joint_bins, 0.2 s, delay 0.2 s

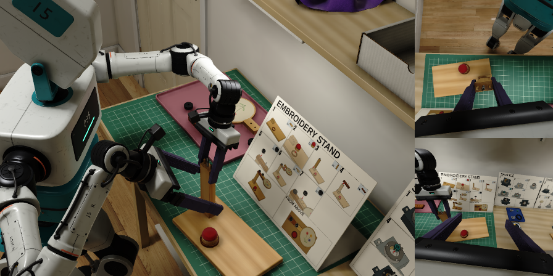R joints 84 64 -44 125 86 -82 -150, 483 -196 345, 66 38 -64, 50 -86 0, 128. L joints 90 20 -75 83 -78 100 -69, 455 32 165, -17 -19 -97, -72 70 0, 44. Torso joints 312. Base. Camera 621 -1086 1275, -11 75 -65, 99 14 0

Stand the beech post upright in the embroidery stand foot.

128 128 128 128 128 128 128 255 127 128 128 128 127 127 128 67 128 128 128 128
